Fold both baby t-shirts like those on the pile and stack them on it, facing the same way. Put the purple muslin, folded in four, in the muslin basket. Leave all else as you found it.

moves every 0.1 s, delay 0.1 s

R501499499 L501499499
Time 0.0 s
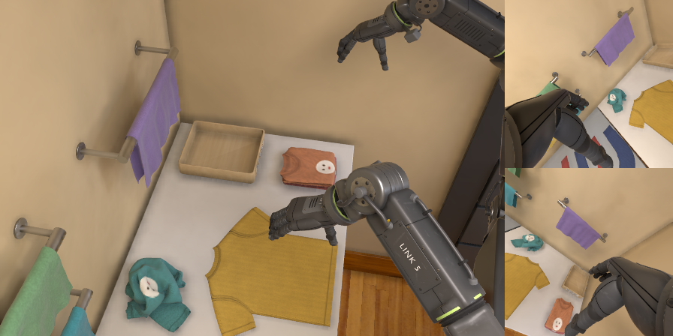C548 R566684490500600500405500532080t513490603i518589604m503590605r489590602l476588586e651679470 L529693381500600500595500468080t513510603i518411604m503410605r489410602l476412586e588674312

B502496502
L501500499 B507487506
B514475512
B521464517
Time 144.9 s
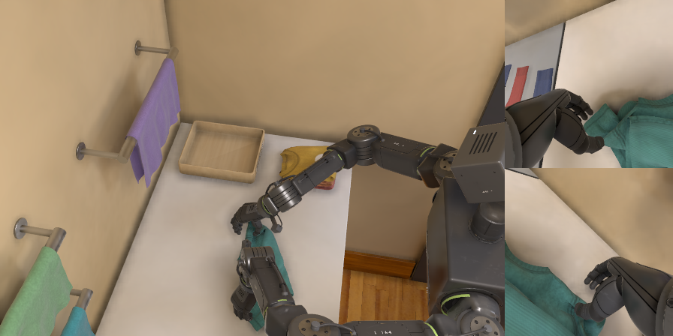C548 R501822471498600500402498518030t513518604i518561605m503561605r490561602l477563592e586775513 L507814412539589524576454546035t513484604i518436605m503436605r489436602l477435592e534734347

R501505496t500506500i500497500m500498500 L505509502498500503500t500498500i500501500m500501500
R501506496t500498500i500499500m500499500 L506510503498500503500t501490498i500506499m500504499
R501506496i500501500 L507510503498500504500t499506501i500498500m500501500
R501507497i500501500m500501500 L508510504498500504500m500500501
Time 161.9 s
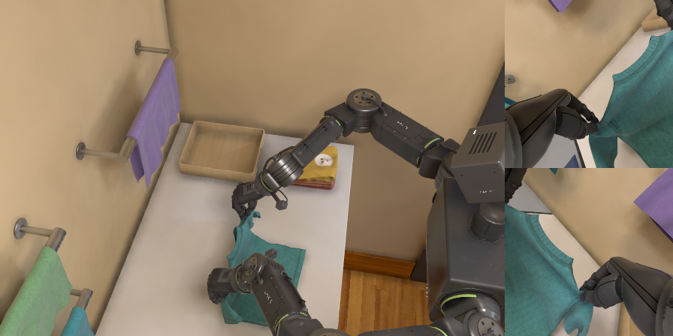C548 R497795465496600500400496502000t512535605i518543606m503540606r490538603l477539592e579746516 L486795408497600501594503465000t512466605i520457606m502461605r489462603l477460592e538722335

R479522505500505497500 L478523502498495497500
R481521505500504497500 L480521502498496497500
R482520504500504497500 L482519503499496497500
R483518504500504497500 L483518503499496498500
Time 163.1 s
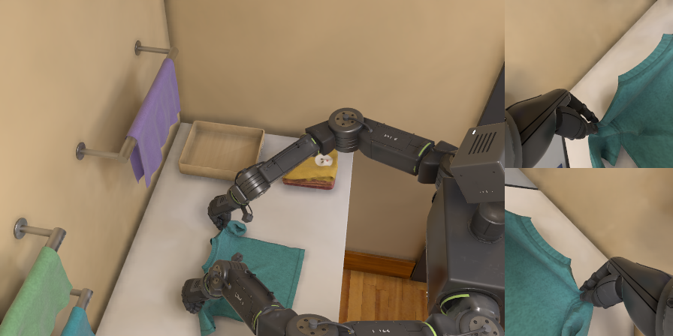C548 R484810468505600499401505512000t512535605i518543606m503540606r490538603l477539592e569752505 L473811411505600499597495475000t512466605i520457606m502461605r489462603l477460592e534735348

hold
B501500500
B508500500
B520500500
B531500500
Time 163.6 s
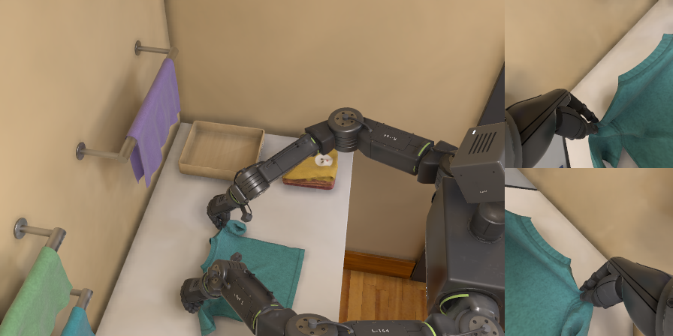C548 R481809469504600499401504512000t512535605i518543606m503540606r490538603l477539592e565752506 L470810411504600499597495475000t512466605i520457606m502461605r489462603l477460592e530735349

B536500500
B534500500
B525500500
B512500500
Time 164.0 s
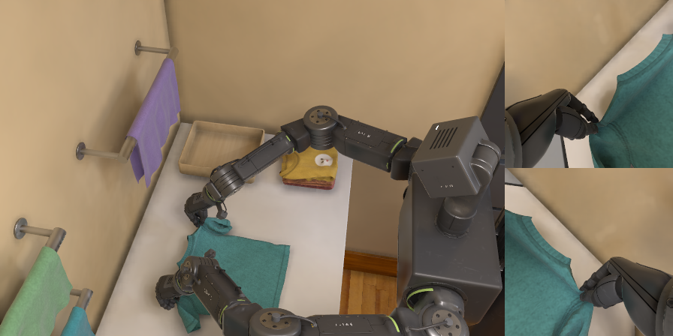C548 R465811472506600499401506512000t512535605i518543606m503540606r490538603l477539592e551752509 L454812414506600498597494475000t512466605i520457606m502461605r489462603l477460592e516735351

hold
hold
hold
hold
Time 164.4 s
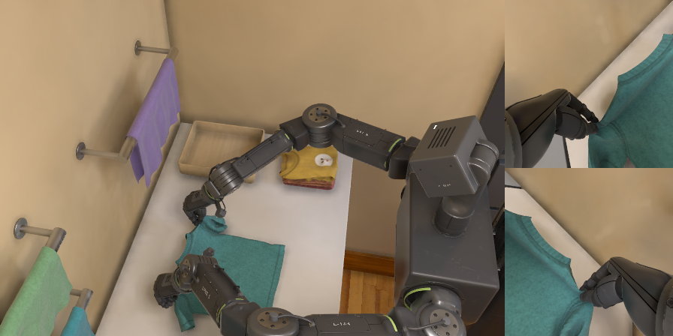C548 R466809471505600499401505512000t512535605i518543606m503540606r490538603l477539592e551752509 L455810414505600499597495475000t512466605i520457606m502461605r489462603l477460592e516735351

hold
hold
hold
hold
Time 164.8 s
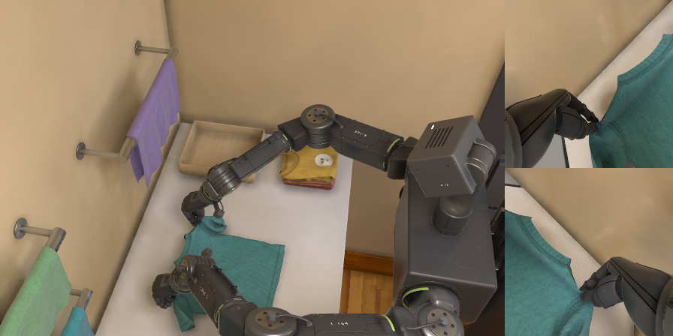C548 R465810472505600499401505512000t512535605i518543606m503540606r490538603l477539592e551752509 L455811414505600499597495475000t512466605i520457606m502461605r489462603l477460592e516735351

hold
hold
hold
hold
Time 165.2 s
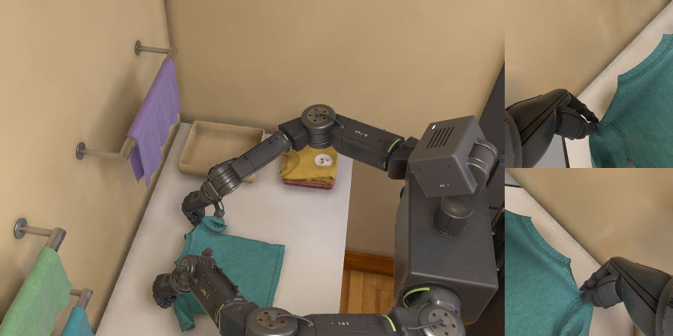C548 R466810472505600499401505512000t512535605i518543606m503540606r490538603l477539592e551752509 L455811414505600499597495475000t512466605i520457606m502461605r489462603l477460592e516735351

hold
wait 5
R498502500 L498502500
R495506501500500499500 L495506501500500499500
R492510501 L492510501
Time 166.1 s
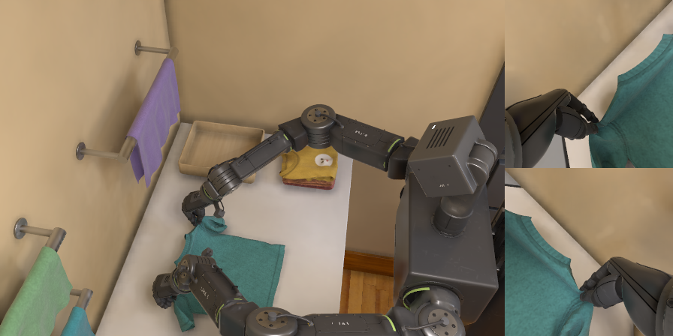C548 R465810472505600499401505512000t512535605i518543606m503540606r490538603l477539592e550752508 L454811414505600499597495475000t512466605i520457606m502461605r489462603l477460592e515736352

R491513501500500498500 L490512502499500498500
R490515501500500498500 L490513502
R490516501 L490514502500500498500
R491517502500500498500 L491516502500500498500
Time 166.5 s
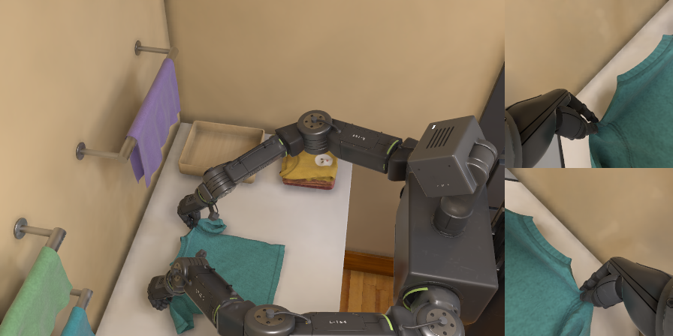C548 R461815472508600499401508512000t512535605i518543606m503540606r490538603l477539592e547755503 L450816415508600498597492475000t512466605i520457606m502461605r489462603l477460592e515741356

R491517502500500498500 L491516502
R491516501500500498500 L492516502499500499500
R493516501 L493516501499500498500
R494514501500500499500 L495514501
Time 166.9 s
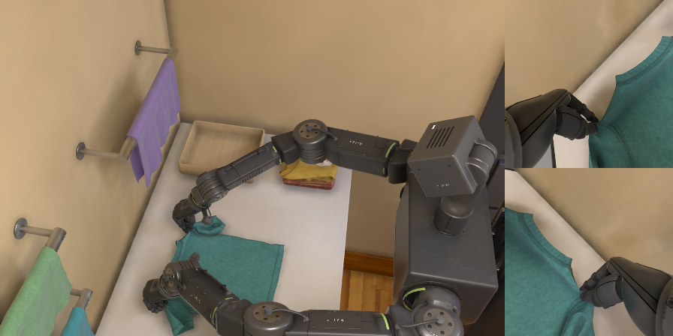C548 R458821473511599499401511512000t512535605i518543606m503540606r490538603l477539592e545759498 L447821416510599497596489475000t512466605i520457606m502461605r489462603l477460592e515748362

R496512500500500499500 L496512501
R498508500 L498507500500500500500
hold
hold
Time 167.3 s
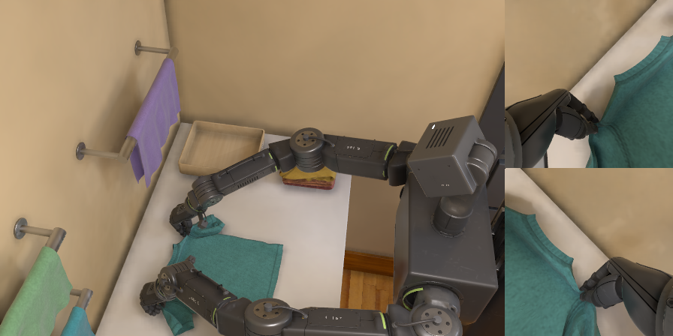C548 R456826473512599498401512511000t512535605i518543606m503540606r490538603l477539592e544761494 L445826416512599497596488475000t512466605i520457606m502461605r489462603l477460592e516752365

hold
hold
hold
R502498500 L502499499
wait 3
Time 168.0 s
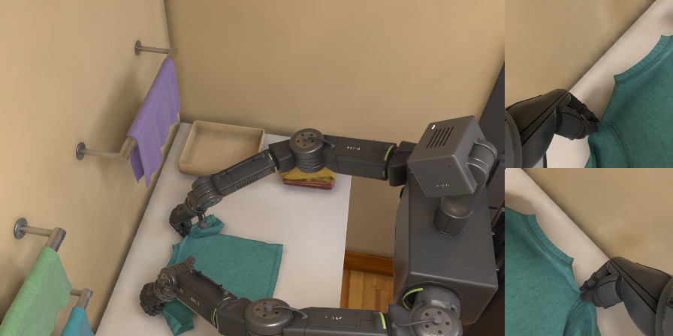C548 R456826473512599498401512511000t512535605i518543606m503540606r490538603l477539592e544761495 L445826416512599497596488475000t512466605i520457606m502461605r489462603l477460592e516752364

Rl500501500 Lt505465480i495522489m502508495
R501499500t503523488i498489495m501497496r499506501l499506501 Lt504476488i497514494m502502498r500494500l499495501
Rt501500498i499506500m500513501r499515501l498514501 Lt501498497i498497499m500491499r499485501l498488501
R500499500t500482500i499516500m500517500r499523500l499524500 L501498499t500515499i500486500m499482500r499480500l500480500
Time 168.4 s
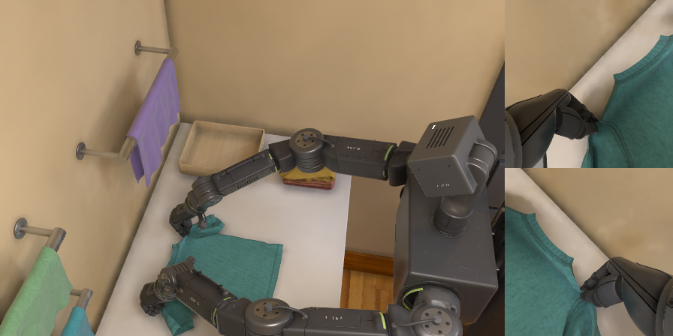C548 R456825473512599498401512512000t512535604i518546606m503544606r489544603l475546593e544761495 L445826416512599497596488475000t513465605i516454607m504458605r489456603l475455593e516752364

Rt500479500i500518499m501519500r500516499l501518499 L500498499500501500500t500518500i502485499r500486500
R500499500t500481501i500515499m501511499r501507499l502509499 Lt499517501i501486499m500486501r501493499l501492499
R498499500501499501500t500493500i500506499m500506499r501505499l502504499 L499499500501500501500t500507500i500494499m500494500r501495499l501496499
R496499501501500502500i500501500 L496499500501500503500t500501500m500498500
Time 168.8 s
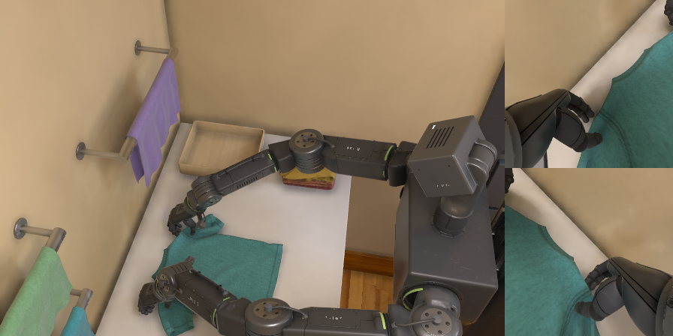C548 R455826473512599499401512511035t513515605i517563605m503562605r489560602l477563592e543761494 L444825416512599497596488475031t513483604i518439605m503439605r489441602l476439592e516752365

R494498502501500503500m500501500 L493498500501500504500i500501500
R493498503500500504500 L492498500501500504500
R493498503500500504500 L492498500501500504500
R495497502501499504500 L495497500501500504500
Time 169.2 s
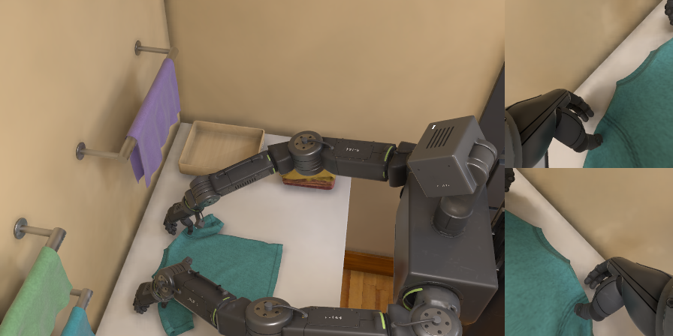C548 R452825474508600499401508511034t513516605i517563605m503563605r489563602l477565592e543761492 L441825416507600498596493475030t513482604i518440605m503439605r489439602l477438591e516753366

R500493501501497504500 L499493500501502503500
R504488502500494503500 L503487501501504503500
R509480503500491503500 L507479501501505503500e497482489
R513474505500490502500 L511472501501506502500
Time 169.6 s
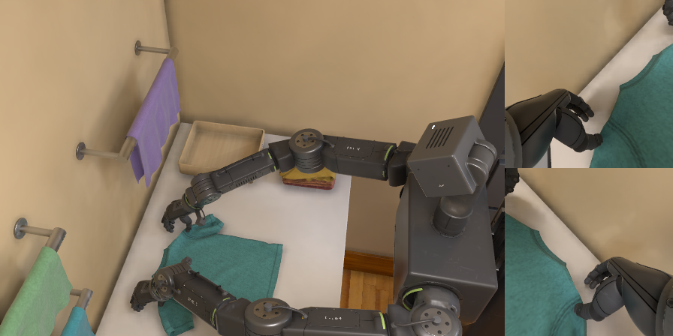C548 R452822475504600500400504505034t513516605i517563605m503563605r489563602l477565592e544760496 L441822417503600499596497471030t513482604i518440605m503439605r489439602l477438591e515750363

R516470506500490502500e511484526 L513468501501506502500
R517470507499490502500 L515466502501506502500
R517473506500490502500 L516468502501505502500
R517477506500490502500 L517471503501506501500
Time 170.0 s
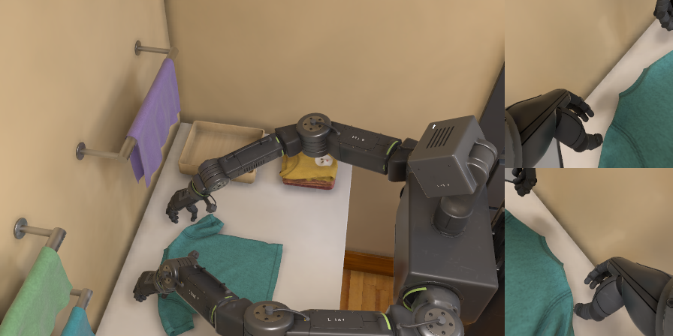C548 R457812478501600501400501493034t513516605i517563605m503563605r489563602l477565592e550754507 L445810418500600500593500464030t513482604i518440605m503439605r489439602l477438591e515740356

R516483506500488501500 L518476503500509500500
R515488505499486500500 L519481503500512500500
R514491505499485499500 L520483504500514500500
R514493505500485500500 L522485505500514500500e502491488
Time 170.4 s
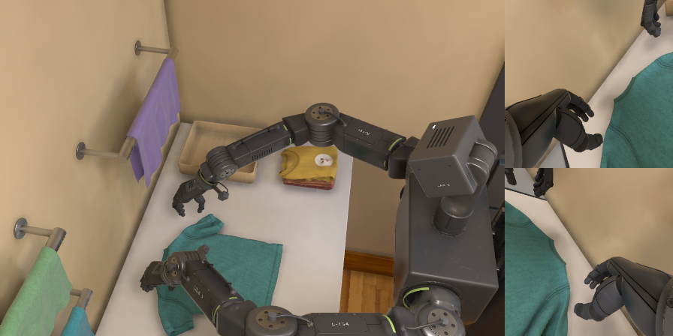C548 R462807480500600500403500477034t513516605i517563605m503563605r489563602l477565592e554753513 L451803419499600500588501453030t513482604i518440605m503439605r489439602l477438591e516735351

R514494504500485500500 L525485506500514499500e502490490
R515494504500485500500 L527486506500515499500e503490489
R515494504500485499500 L529486507500515499500
R514495504500485499500 L531488507500515500500
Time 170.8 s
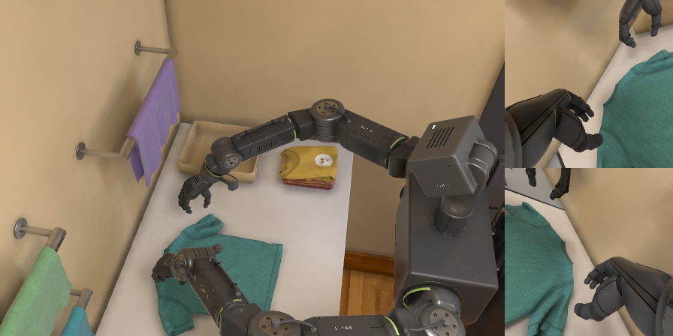C548 R467805481500600501408500460034t513516605i517563605m503563605r489563602l477565592e558753517 L460798422500600500578500438030t513482604i518440605m503439605r489439602l477438591e517731346

R514495504499485500500 L533489508500515500500
R514496504500485500500 L535491509500515499500
R515496504500485500500 L538492510500514499500
R515497504500485500500 L539493510500514499500e502494495
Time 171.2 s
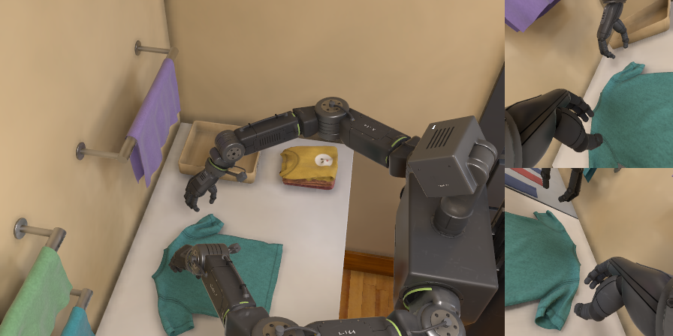C548 R472804483500600501417500444034t513516605i517563605m503563605r489563602l477565592e561754519 L471795425500600500566500425030t513482604i518440605m503439605r489439602l477438591e518729342

R515498503500485499500 L541494510500515500500e502494495
R514498503500486500500 L539496510500514499500e502495496
R510498502500490500500 L528498506500510499500
hold
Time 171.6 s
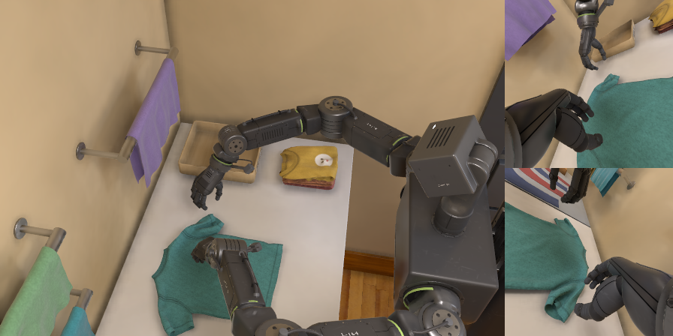C548 R476803485499600501428500431034t513516605i517563605m503563605r489563602l477565592e563754521 L484793429499600500553500415030t513482604i518440605m503439605r489439602l477438591e519726341

L505500500
hold
hold
hold
R500502499500498500500 L510501505501503500500
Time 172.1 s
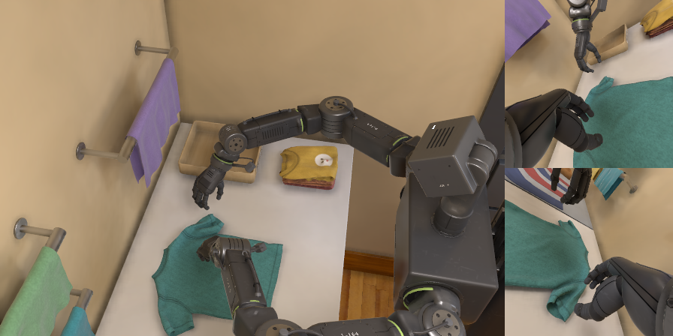C548 R476803485500600500429500430034t513516605i517563605m503563605r489563602l477565592e563755521 L485793429500600500552500414030t513482604i518440605m503439605r489439602l477438591e519727341

R500505499500496500500 L518503511501506500500
R499507500500494500500 L524506517500509500500
R499508500500493500500 L527507520500510501500
R499509500500492501500 L530509522500511501500
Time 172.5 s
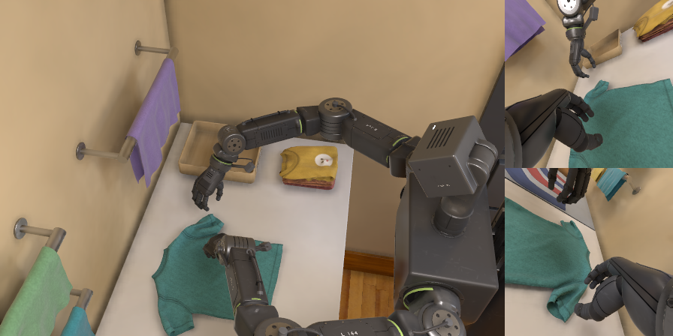C548 R476805485500600500433500426034t513516605i517563605m503563605r489563602l477565592e562756519 L491795433500600500545500411030t513482604i518440605m503439605r489439602l477438591e518727344

R498510500501492501500 L531510522500512500500e496505519
R498510500501491501500 L532512523500514500500e496506521
R499511500501490501500 L532513523501514500500e496508522
R499511499500490501500 L531515523501515500500e496512522
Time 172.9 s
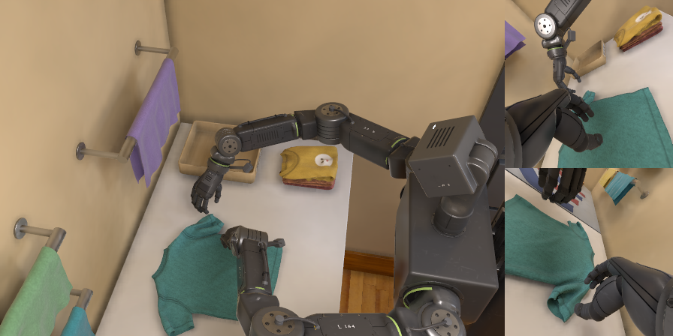C548 R475809485499600501441500419034t513516605i517563605m503563605r489563602l477565592e560758517 L501799442500600500531500405030t513482604i518440605m503439605r489439602l477438591e517729350

R499512499501490501500 L530516523501515500500e497512523
R499512499501489501500 L527517523500515500500
R499512499501489501500 L525518522500515500500
R499512500501490501500 L522519521500514500500
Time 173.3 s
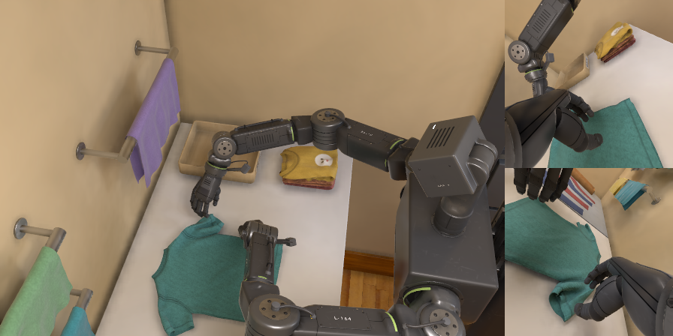C548 R474814485498600501452500412034t513516605i517563605m503563605r489563602l477565592e557761513 L511805450499600500513500401030t513482604i518440605m503439605r489439602l477438591e516733359

R500512499501491501500 L520519519501513500500
R500512499500493501500 L518520518501511500500
R501512498500494500500 L516521516501510500500
R501511499500495500500e492502489 L514522515501509500500
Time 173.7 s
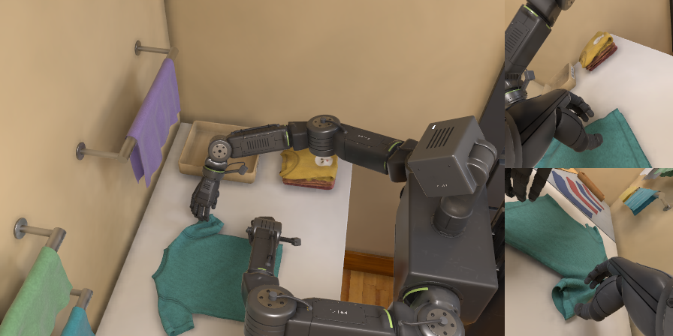C548 R474818485497600501461499408034t513516605i517563605m503563605r489563602l477565592e554764510 L518812458500600500498500400030t513482604i518440605m503439605r489439602l477438591e515740366

R501510499501495501500 L512521513501508500500
R500509499501495501500 L511521512501508500500
R501509499501495501500 L510520510500507500500
R501508499501495500500 L507518508500506500500
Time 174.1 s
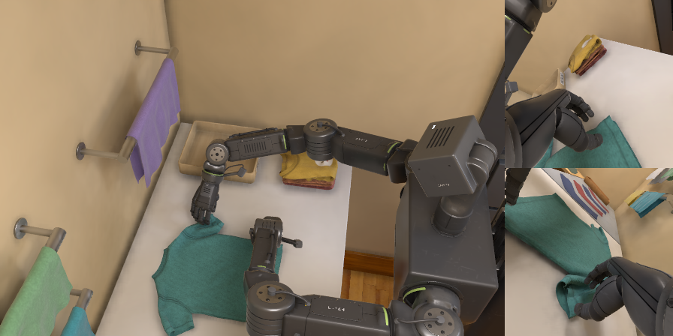C548 R473822485496600501467500406034t513516605i517563605m503563605r489563602l477565592e553764507 L522820463500600501487501401030t513482604i518440605m503439605r489439602l477438591e516747372

R501506499 L505515507501505500500
R501504499500498500500 L503510504
hold
hold
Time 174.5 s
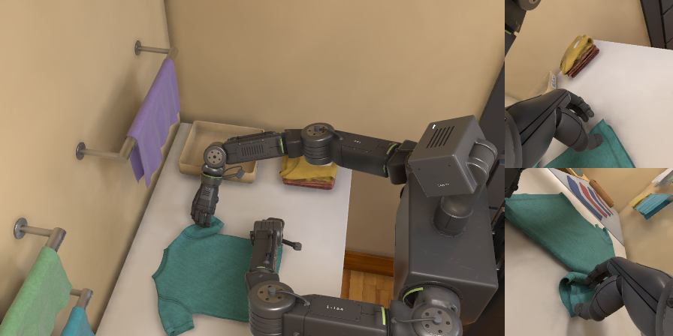C548 R473825486496600501471500404034t513516605i517563605m503563605r489563602l477565592e551765505 L523825465500600502482502402030t513482604i518440605m503439605r489439602l477438591e517752374

hold
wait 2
R502498498
hold
hold
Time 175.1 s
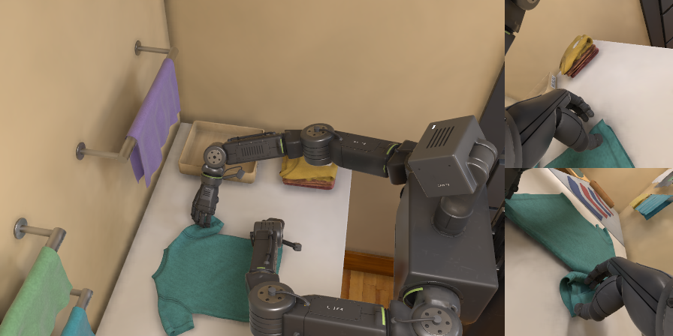C548 R473825485496600501471500404034t513516605i517563605m503563605r489563602l477565592e552765505 L523825465500600502482502402030t513482604i518440605m503439605r489439602l477438591e517752374

R501499498
hold
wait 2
R501500499 L501501499
R501502498 L501502498
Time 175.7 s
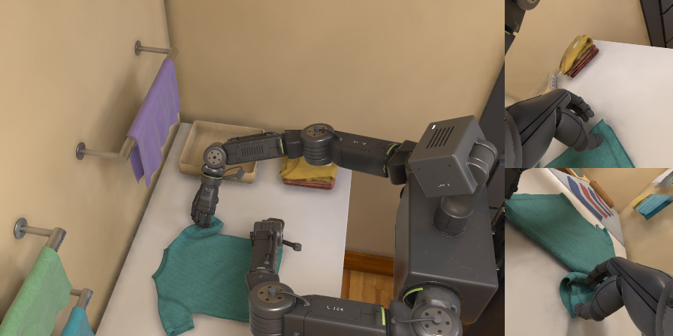C548 R473825485496600501471500404034t513516605i517563605m503563605r489563602l477565592e551765505 L523825465500600502482502402030t513482604i518440605m503439605r489439602l477438591e517752374

R500504498501500501500 L501504498499501500500
R500505498 L501505498
R500505498 L501506498
R500505498 L501506498500500501500e501502503
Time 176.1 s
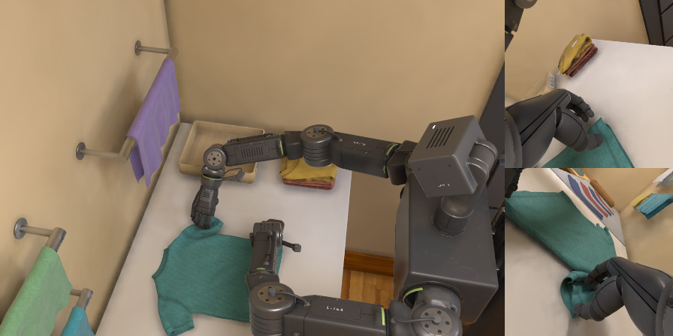C548 R473827485495600502471500404034t513516605i517563605m503563605r489563602l477565592e551766504 L523827465500600501481501402030t513482604i518440605m503439605r489439602l477438591e517753374

R500505498 L501505498e501501502
R500504498 L500504498e501502502
R501502498500500501500 Le500502501
R501501498
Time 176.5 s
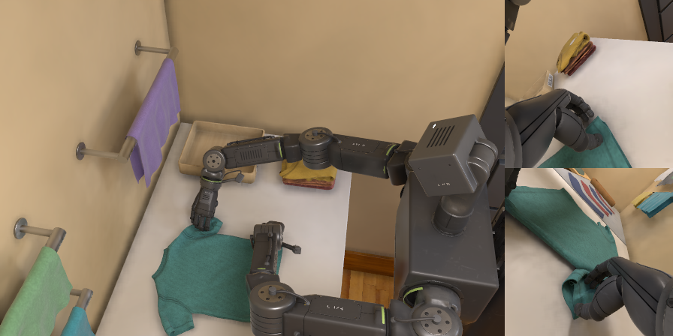C548 R472828485495600502471500404034t513516605i518562605m503563605r489563602l477565592e550766502 L523828465500600501481501402029t513481604i518440605m503439605r489439602l477438591e517753375

hold
Rt500501500
Lt500501500
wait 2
Rt500506500i500495500m500495500r500495500l500495500 Lt500497500i500504500m500505500r500504500l500506500
L501502499
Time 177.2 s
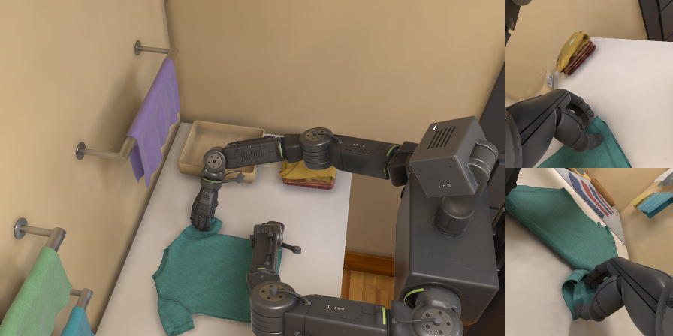C548 R472828485494600502471500404034t513515605i517562605m503562605r489563602l477565592e550767503 L523828465499600501481501402029t513481604i518440605m503440605r489439602l477438591e517753375

Ri500495500m500495500r500495500l500495500 Li500504500m500505500r500504500l500505500
Rt500505500i500495500m500495500r500496500l500495500 Lt500496500i500504500m500505500r500504500l500505500
Rt500505500i500495500m500495500r500496500l500495500 Li500504500m500505500r500504500l500505500
Rt500505500i500495500m500495500r500496500l500495500 Lt500496500i500504500m500505500r500504500l500505500
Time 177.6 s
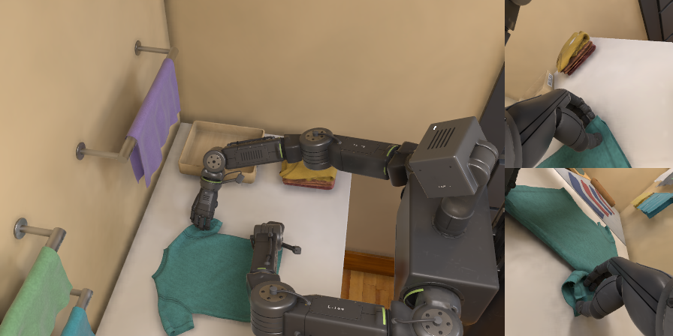C548 R472828484494600502471500404022t512521605i517556605m503556605r489557602l477558592e550767503 L523828465499600501481500402021t513480604i518445605m503446605r489444602l476446592e517753375

R501502500t501505500i500495500m500495500r500496500l500495500 Lt500496500i500504500m500505500r500504500l500505500
Rt501506500i500495500m500495500r500496500l500495500 Lt500495500i500504500m500505500r500504500l500505500
Rt501506500i500494500m500494500r500496500l500495500 Lt500495500i500504500m500505500r500504500l501505500
Rt500506500i500494500m500494500r500495500l500495500 Lt500494500i500504500m500506500r500504500l501505500
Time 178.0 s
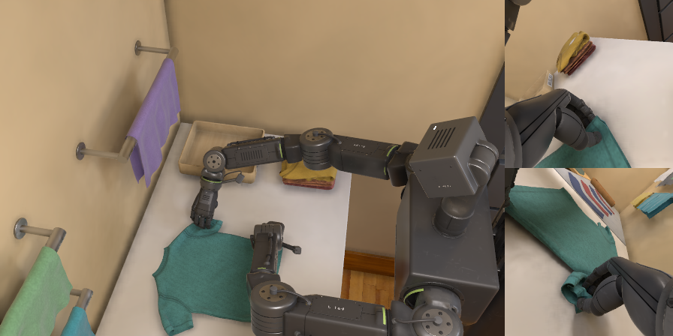C548 R472828484494600502471500404012t512526605i517550606m503550606r489552602l477551592e550767503 L523828465499600501481500402013t512478605i518450605m503453606r489449602l476452592e517753375

Rt500507500i500494500m500494500r500495500l500495500 Lt500494500i500505500m500506500r500504500l500505500
Rt500507499i500493499m500494499r500495500l500495500 Lt500493500i500505500m500506500r500504500l500505500
Rt501508499i500493498m500494499r500495500l500495500 Lt501493500i500505500m500505500r500505500l500504500
Rt501508499i500493498m500494499r500495500l500495500 Lt501492499i500505499r500505500
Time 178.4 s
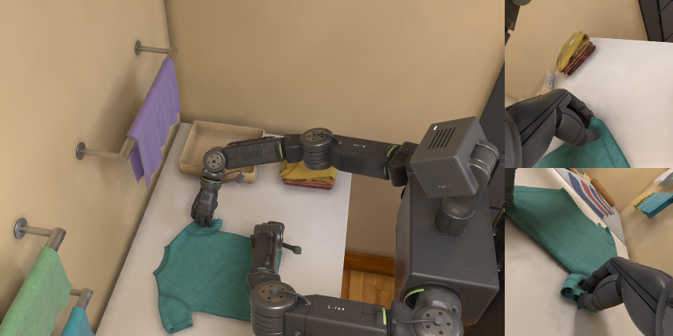C548 R472828484494600502471500404001t512530605i518544606m503543606r489546602l477545592e550767503 L523828465499600501481501402003t512473605i518456606m503459606r489454602l477458592e517753375

Rt502515495i499492497m500496498r500493500l500495500 Lt501498499i500505498r500505500
Rt504528487i498485493m501492495 Lt501489497i499504499m500504498r500505500
Rt506538478i497479489m501488493 Lt503477491i498509496m501507495
Rt505537480 Lt505466484i498515493m501510494
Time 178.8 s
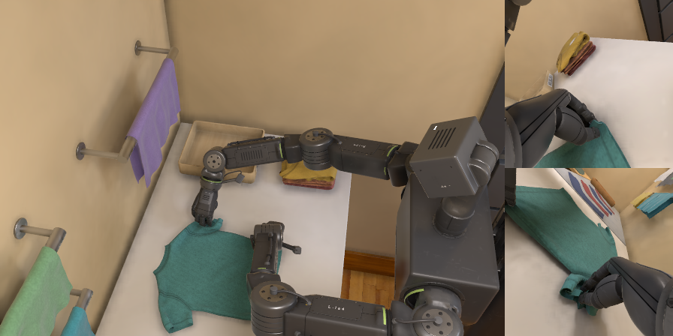C548 R472828485494600502471500404000t512532605i518543606m503543606r489539602l476540592e550767503 L523828465499600501481501402000t512472605i518459605m503461606r489461602l477460592e517753375

Rt505536480i497480490 Lt505464481i499517491m501511493
hold
hold
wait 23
R501497498501499500500 L500500498
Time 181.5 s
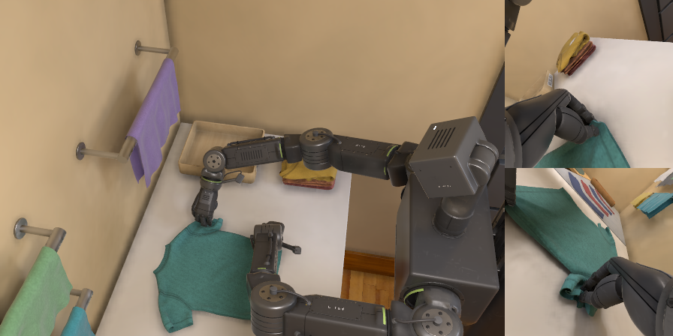C548 R472828485494600502471500404000t512532605i518543606m506543606r489538602l477539592e550767503 L523828465499600501481501402000t512470605i517459605m504460606r489462602l477460592e517753375

R501493496 L500498498501500499500
R500488494502500500500 L500495497
R500484493502500500500 L501493496502500499500
R500482491502500500500 L501491494
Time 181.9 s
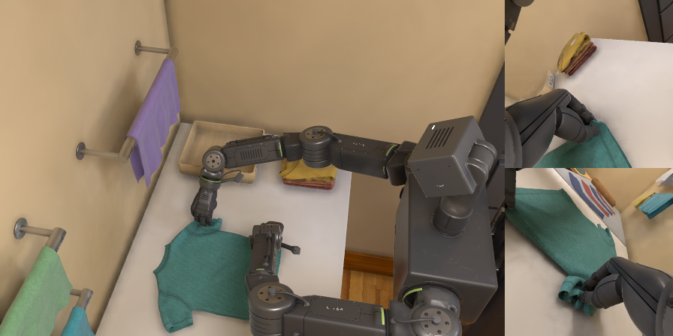C548 R472825483494600504472502404000t512533605i518543606m506543606r489538602l477539592e551765504 L522827464500600502481502402000t512470605i517458605m504460606r489462602l477460592e517753373

R500483489503499500500 L501491494502500499500
R499483486504499501500 L500491493503500499500
R499482484505499501500 L500491492504500499500
R498482481505499501500 L499491490505500499500
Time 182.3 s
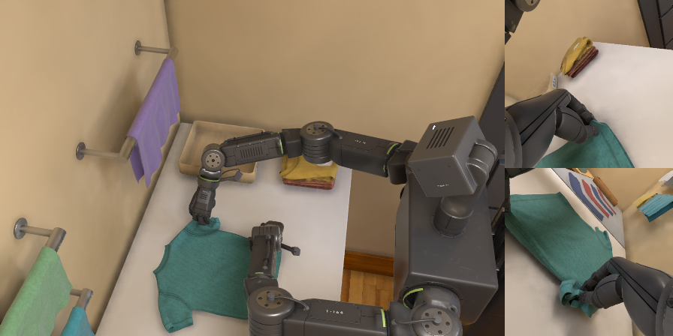C548 R471819479494599508473506404000t513533605i518543606m506543606r489538602l477539592e551762505 L522824462501600505481505402000t512470605i517458605m504460606r489462602l477460592e516752369

R498483479505499501500e495487496 L499491489505500499500
R497485476506499502500 L499492488505500499500
R496486474507499502500 L499492487506500499500
R496489473508498502500 L499494487506500499500
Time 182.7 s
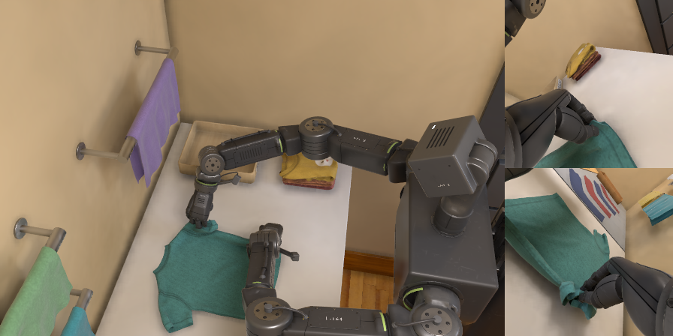C548 R470814472492598515474512404000t513533605i518543606m506543606r489538602l477539592e549758504 L522821459502599512482512402000t512470605i517458605m504460606r489462602l477460592e516752363

R496492472508498502500 L498495486506500499500
R496496471508498502500 L498498486506500499500
R496498471509498503500 L499499486507500498500
R496501472509498503500 L499500486507500498500
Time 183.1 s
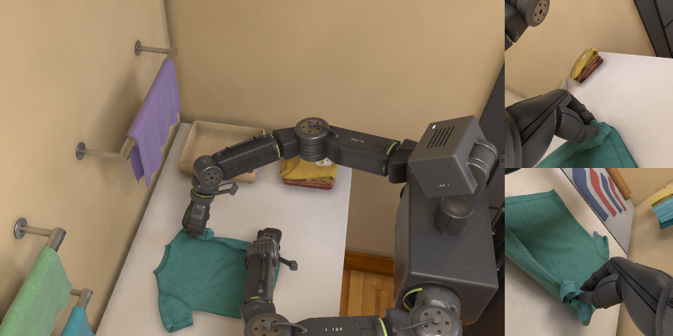C548 R468812463489596525475521405000t513533605i518543606m506543606r489538602l477539592e545756499 L521820454504598519482520404000t512469605i517458605m504460606r489462602l477460592e516754355

R497502473508499503500 L499501486506500499500
R497505475507499502500 L499502487506500499500
R497507477506499502500 L499503488505500499500
R497511479506499502500e489499478 L500504490505500499500
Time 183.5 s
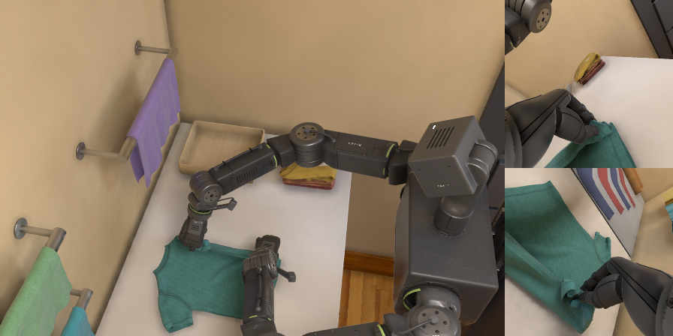C548 R466814454486593533476530407000t513533605i518543606m506543606r489538602l477539592e542755493 L520821450505596526482527405000t512469605i517458605m504460606r489462602l477460592e517759347

R498512481506499502500e490500479 L500505492504500499500
R499513485505499501500 L500506493504500499500
R500513488504499501500 L500506494
R500513491 L501507495502500500500
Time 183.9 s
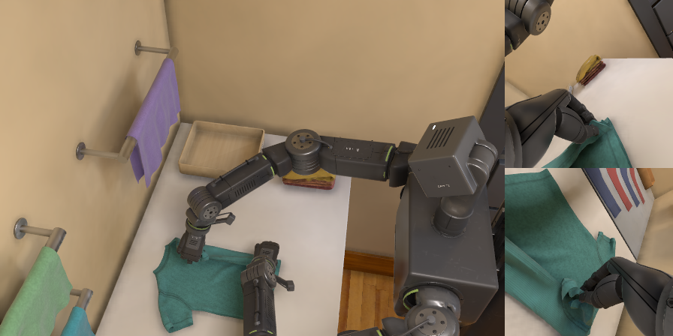C548 R465818448484591539477535409000t513533605i518543606m506543606r489538602l477539592e540756487 L519823448506595531483532407000t512469605i517458605m504460606r489462602l477460592e519764343

R500513492502499501500 L501506496502500500500
R500512494502499501500 L501506497
R501511495 L501505498501500499500
R501507497501500501500 L501503499501500500500
